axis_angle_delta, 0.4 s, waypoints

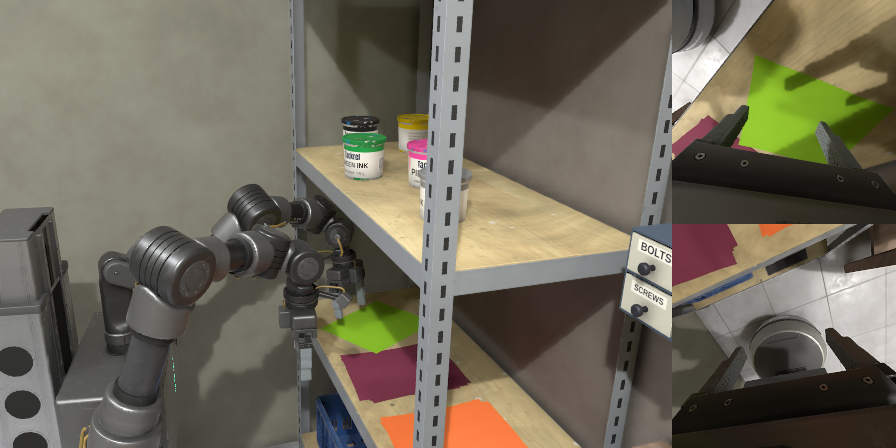R 404 -66 732, 0 0 -100, 0 -100 0, 110. L 580 352 626, 11 -14 -98, 72 70 -1, 94. Camera 289 -1191 1407, 15 93 -33, 99 -16 0

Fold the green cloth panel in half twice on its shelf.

right position: 0.0 0.0 0.0; rotation: -0.55 0.83 -0.04 0.1
left position: 7.4 -0.6 -2.8; rotation: -0.02 -0.18 -0.98 6.9
